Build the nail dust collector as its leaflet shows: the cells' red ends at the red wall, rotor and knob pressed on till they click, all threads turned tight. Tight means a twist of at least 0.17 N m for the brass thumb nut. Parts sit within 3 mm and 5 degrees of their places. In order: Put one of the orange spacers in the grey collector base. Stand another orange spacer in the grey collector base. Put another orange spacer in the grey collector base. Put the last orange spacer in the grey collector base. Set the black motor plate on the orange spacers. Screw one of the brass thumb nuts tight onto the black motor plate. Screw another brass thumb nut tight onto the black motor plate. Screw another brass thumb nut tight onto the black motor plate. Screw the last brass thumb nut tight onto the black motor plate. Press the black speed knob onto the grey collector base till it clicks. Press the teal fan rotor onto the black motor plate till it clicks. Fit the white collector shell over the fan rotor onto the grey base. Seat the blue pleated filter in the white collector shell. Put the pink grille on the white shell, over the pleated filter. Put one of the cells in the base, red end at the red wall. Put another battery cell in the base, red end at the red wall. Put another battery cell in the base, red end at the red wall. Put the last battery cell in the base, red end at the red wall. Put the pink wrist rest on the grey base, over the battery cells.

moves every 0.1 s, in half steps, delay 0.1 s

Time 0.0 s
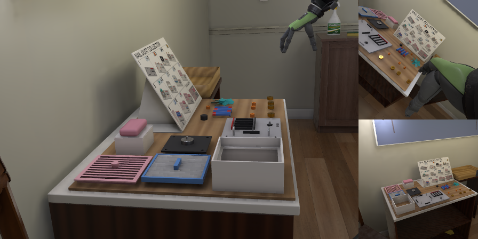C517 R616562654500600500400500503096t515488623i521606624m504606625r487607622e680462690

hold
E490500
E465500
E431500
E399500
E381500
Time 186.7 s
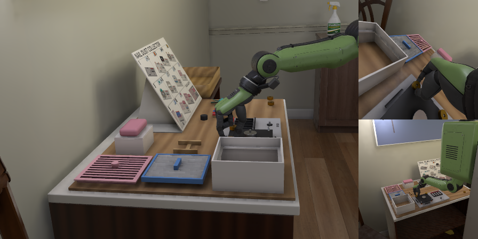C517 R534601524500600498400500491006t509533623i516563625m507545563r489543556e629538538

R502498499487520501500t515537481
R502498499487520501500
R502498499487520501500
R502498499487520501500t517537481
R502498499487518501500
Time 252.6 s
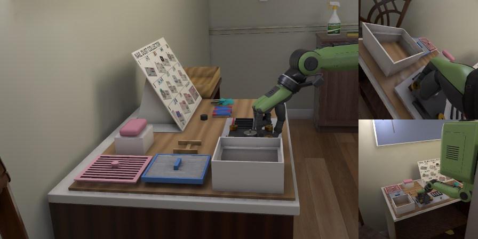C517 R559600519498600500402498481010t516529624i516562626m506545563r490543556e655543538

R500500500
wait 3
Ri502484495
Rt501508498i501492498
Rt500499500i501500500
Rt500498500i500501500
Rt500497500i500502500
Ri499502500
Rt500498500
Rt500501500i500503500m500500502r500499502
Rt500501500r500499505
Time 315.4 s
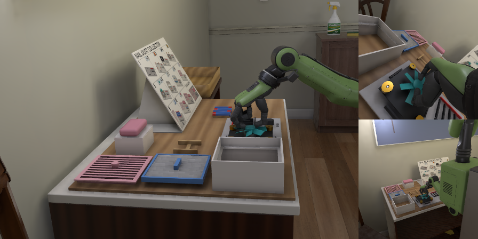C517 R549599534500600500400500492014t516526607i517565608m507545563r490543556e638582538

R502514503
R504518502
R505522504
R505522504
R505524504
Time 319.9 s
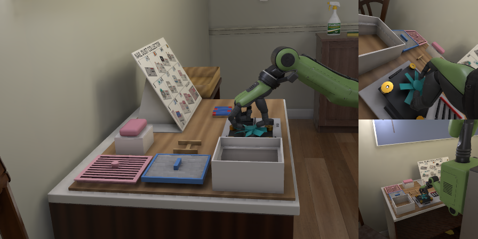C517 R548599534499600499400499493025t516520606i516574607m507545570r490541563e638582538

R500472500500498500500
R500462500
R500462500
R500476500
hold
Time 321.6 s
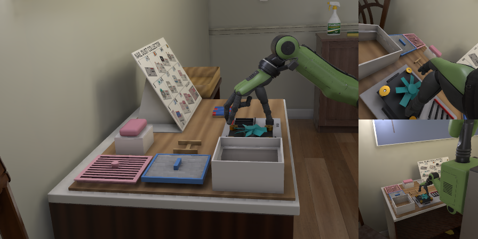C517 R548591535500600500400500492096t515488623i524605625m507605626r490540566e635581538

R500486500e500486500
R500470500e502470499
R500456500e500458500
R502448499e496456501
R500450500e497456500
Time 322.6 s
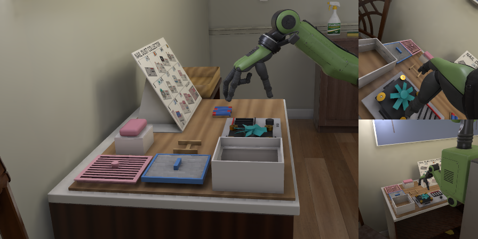C517 R549573535500600500400500492096t515488623i524606624m506607625r490540566e634564538

R500460500e500458500
R500466500e504458499
R500478500e507468500
hold
R500500500
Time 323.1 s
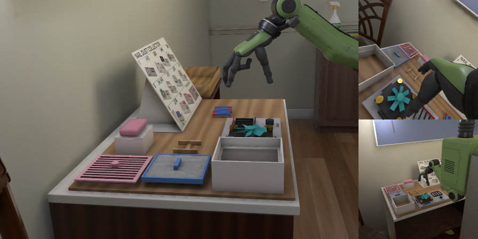C517 R549564535500600500400500492096t515488623i524606624m506607625r490540566e634554538

hold
hold
hold
hold
hold
hold
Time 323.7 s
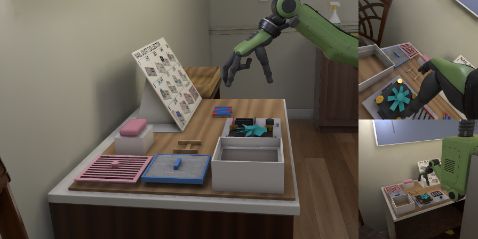C517 R549564535500600500400500492096t515488623i524606624m506607625r490540566e634553538

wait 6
R506506518503504505500t500511501i500491501m500493500
R511514539507506510500t500517501i500486501m500488500
R518522561510510515500t500515501i500487500m500488500
R523526574513512518500t500512500i500489500m500488500
R526530589515512521500t500514500i500488500m500488500
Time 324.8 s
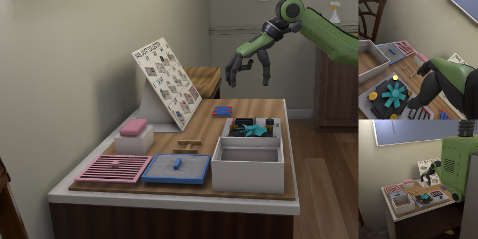C517 R550566542493600504400494496076t515503624i523592625m506596625r490540566e641555544

R528530598516512523500t500514500i500488500m500488500
R528530602513512522500t500512500i500489500m500488500
R528528605511510522500t500509500i500488500m500488500
R527524608509506520500t500508500i500490500m500488500
R526520606507502517500t500502500i500494500m500495500
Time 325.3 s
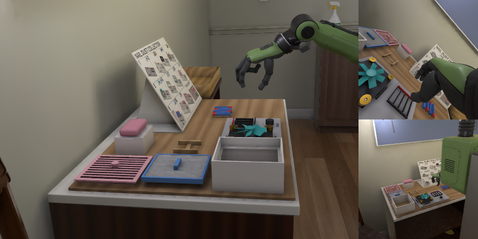C517 R557574567475595518404474505039t515521624i523574626m506576625r490540566e662554569

R521516598505500514500t500503500m500495500
R516514589503498510500t500503499i500497499m500498499
R510508574500496507500t500502500i500499500m500497500
R508506556501496504500t500503500i500498500m500499500
R502502530t500499500i500501500m500501500
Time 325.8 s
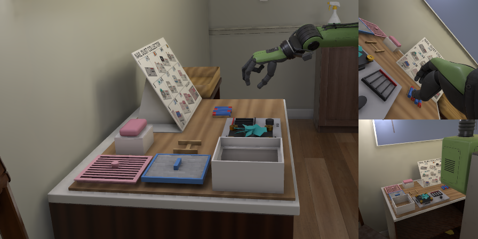C517 R562578592464591521407463504025t515527624i523566625m506568625r490540566e674537597

Rt500499500m500499500
Rm500499500
Rm500499500
R500500500
B500500505
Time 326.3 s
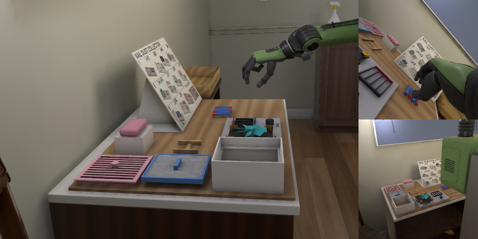C517 R562578596463591521408462503026t515526624i523567625m506567625r490540566e674534600

B500500514
B500500525
R498500497500500500500 B500500535
B500500545
B500500553
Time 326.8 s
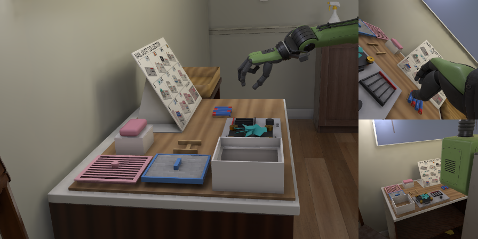C517 R557579588462591518408462497026t515526624i523567625m506567625r490540566e668534600

R499500498 B500500561
B500500567
B500500573
B500500577
B500500581
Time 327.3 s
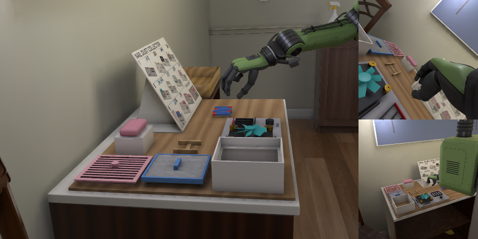C517 R540579558459591509411462476026t515526624i523567625m506567625r490540566e646535595

R499498498 B500500583
B500500583
B500500582
B500500580
B500500577
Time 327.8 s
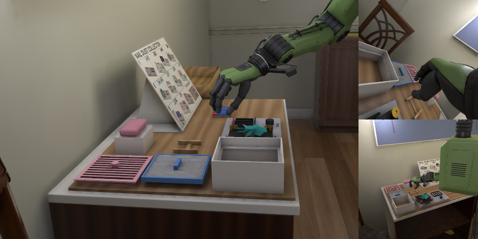C517 R529578515458591497422462451026t515526624i523567625m506567625r490540566e619535581

B500500572
B500500566
B500500559
B500500550
R500500502 B500500541
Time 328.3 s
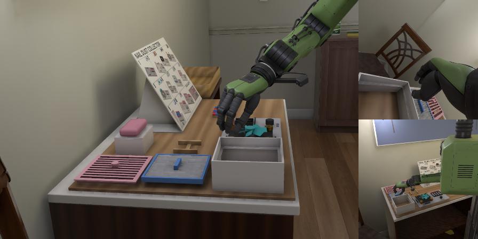C517 R530578476460591486437462432026t515526624i523567625m506567625r490540566e601535564

B500500532
B500500523
B500500512
R501500503
hold
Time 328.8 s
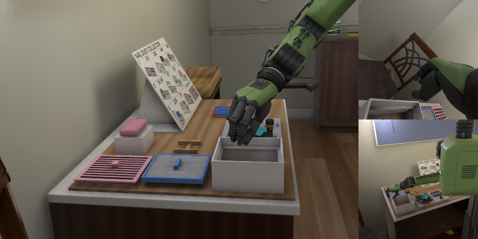C517 R533579461462591482445462426026t515526624i523567625m506567625r490540566e594535555

hold
hold
hold
R499502515498494499500
R497504531494486498500
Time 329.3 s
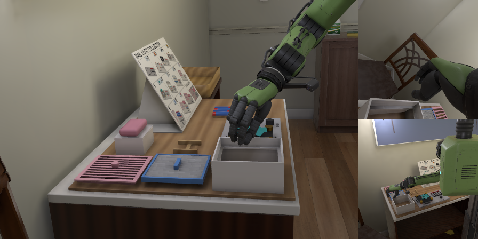C517 R534578461462591481445462426026t515526624i523567625m506567625r490540566e594534555

R497506545493480495500
R495506551493476491500
R491506554494470487500
R491504554496468486500
R491500554497466484500
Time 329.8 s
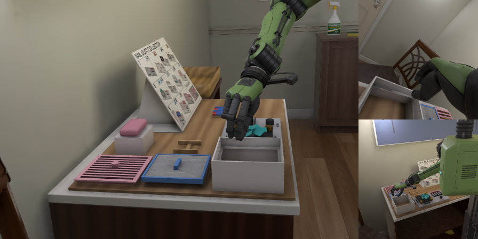C517 R533580472472591470457460419026t515526624i523567625m506567625r490540566e584515567

R493498557497466484500
R495498562497466484500
R501496568497468484500
R512504574495472485500
R522512576493476489500
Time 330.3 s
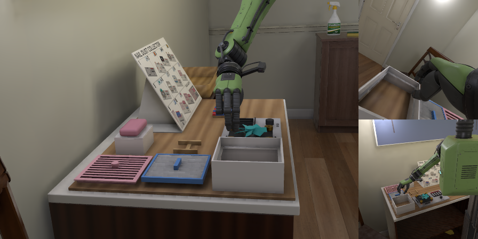C517 R532580490497593462480462409026t515526624i523567625m506567625r490540566e574497568

R529518568493484495500
R528520552492490497500
R522518533494496500500
R514512520
R507506509
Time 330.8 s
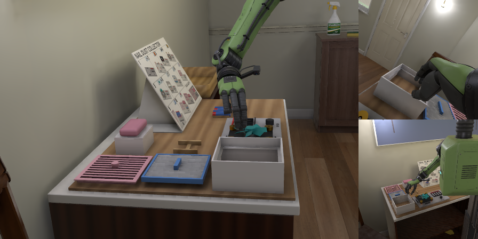C517 R538585504504590456489457410026t515526624i523567625m506567625r490540566e577499570

hold
hold
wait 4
R507508498498504499500
R511516498499508497500
R513520498501510498500
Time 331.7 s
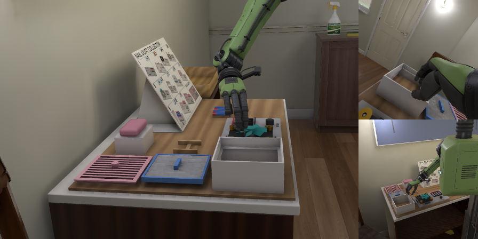C517 R539586504504590456488457411026t515526624i523567625m506567625r490540566e579500571

R512520496500510500500
R512522496502510501500
R511522498501510503500
R509516499503506503500
R505510498502502505500
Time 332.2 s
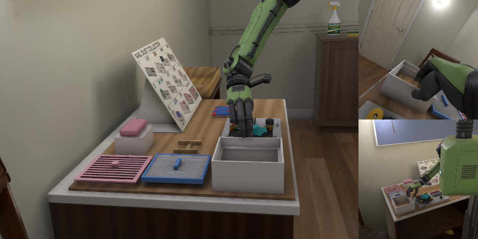C517 R542591504501590456480457412026t515526624i523567625m506567625r490540566e583505573

R504508495504500506500
R506512496506500508500
R508514494507500511500
R510516495507500511500
R507512498506500508500
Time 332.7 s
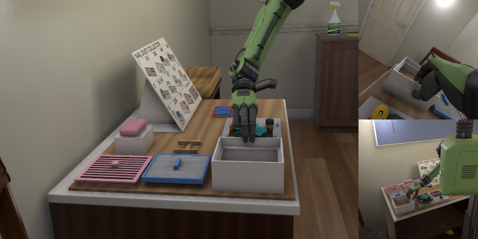C517 R544595503494592460481460410026t515526624i523567625m506567625r490540566e585506574

hold
R500500500500500500500
hold
Rt500504500i500497500m500496500
Rt500505500i500496500m500495500
Rm500495500
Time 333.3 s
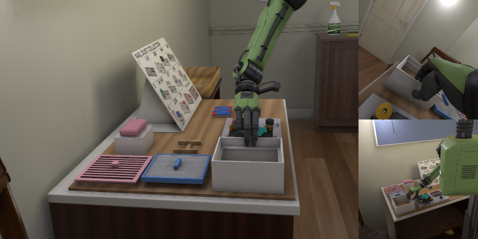C517 R544596503491592462483461410025t515527624i523567625m506566625r490540566e586507574

Rt500504500i500496500m500495500
Rt500504500i500496500m500495500
Rt500504500i500496500m500495500
Rt500504500i500496500m500495500
Rt500504500i500496500m500495500
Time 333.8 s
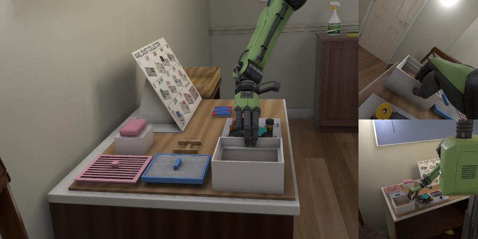C517 R544596503491592462483461410011t515534624i524561625m506559625r490540566e586507574

Rt500504500i500496500m500495500
Rt500504500i500495500m500500499
Rt499500500i500495500m500501499
Rt500501500i500499500m500497499
Rt501517494i498493497m499489496r500500499
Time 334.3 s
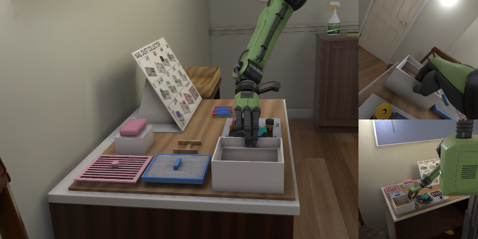C517 R544596503491592462483461410003t515538625i524555626m507556625r490540566e586507574

Rt504532485i496486493m498483492r500500497
Rt506541476i495480490m498479487
R500500500t506539476r500500497
Rt505539477i496480490m495478487r500500497
hold
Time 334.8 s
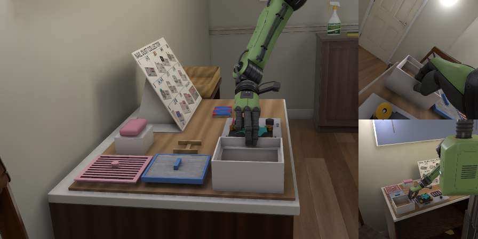C517 R544596503491592462482461409000t516541624i525554625m507554626r490540563e586507574

Rr500500497
hold
Ri497479489r500501497
R500496500
R500488500499496497500
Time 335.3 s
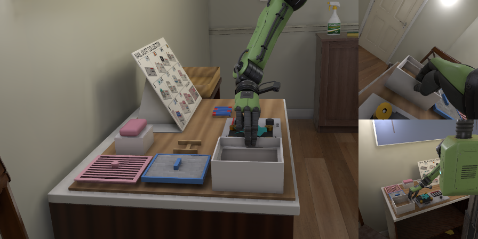C517 R544596503491592462483461409000t515541624i522554625m507554626r490541558e586507574

R498478499498490493500r500501499
R498470499497486490500
R498468499495486490500
R498470499497490490500m497478486r499501499
R500480500498494495500
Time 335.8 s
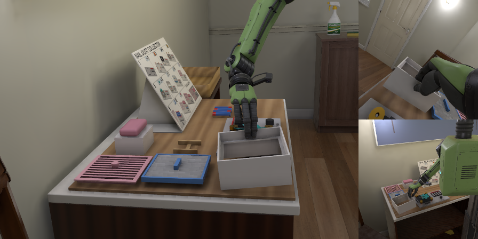C517 R544590503501592460489460409000t515541624i523554625m507554626r490542556e581502573

hold
hold
R500498500498500499500
hold
hold
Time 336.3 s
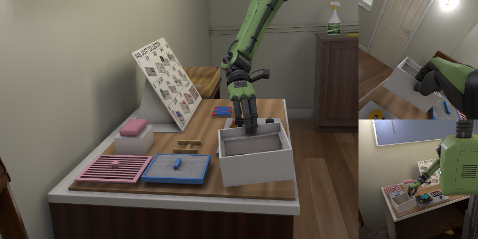C517 R544588503503591460490460409000t515541624i523554625m507554626r489543556e579499572

hold
hold
R500494500t506538477m497477485
R500482500e500484500
R501468498e500470500
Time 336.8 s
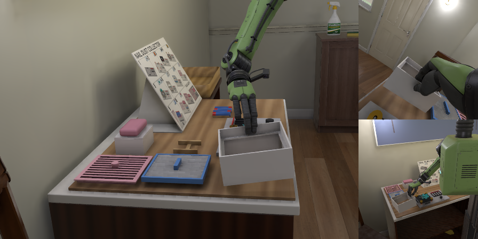C517 R544587503503591460489460409000t515541624i523554625m507554626r489543556e579499572

R503462499e500464500
R502468501e500470500
R502484501
hold
hold
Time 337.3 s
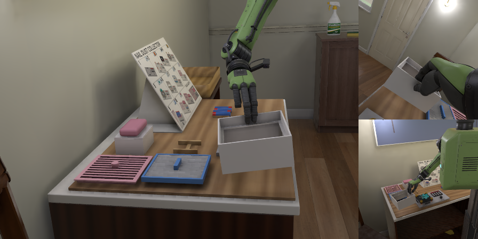C517 R544581503503591460490460409000t515541624i523554625m506554626r489543556e579492572

hold
hold
R512500483497502501500
R523504466497506501500
R535506449497510501500
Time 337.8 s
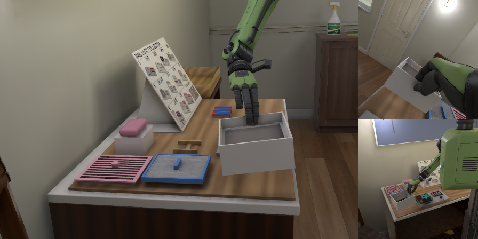C517 R546581500503591459489459409000t515541624i523554625m506554626r489543556e580493572

R545506440499512504500
R555502428498516506500
R564496423498518506500
R568490422498520506500
R571484426498522506500
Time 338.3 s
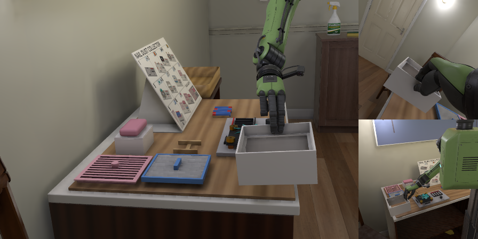C517 R559582483494591459478458412000t515541624i523554625m506554626r489543556e588501574

R572476428498524506500t506537478m498476484
R571470432498524506500
R566468439498522506500
R560468445496520505500
R547472457497516503500
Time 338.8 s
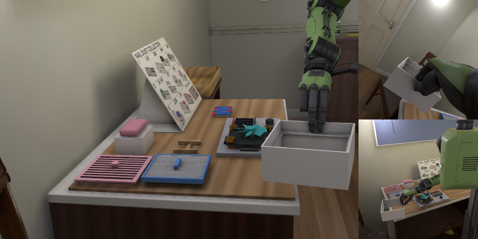C517 R577575466481590461462456419000t515541624i523554625m506554626r489543556e612520573

R535478468499512502500
R519486483
R506494494498502499500
hold
hold
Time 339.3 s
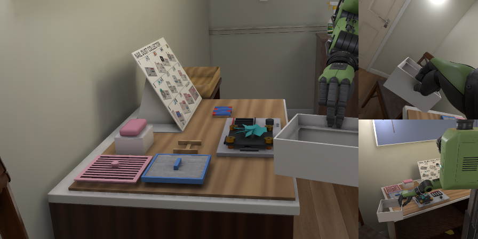C517 R583571460477590462456456422000t515541624i523554625m506554626r489543556e629530566

hold
hold
R503500497499500502500
hold
R501500498
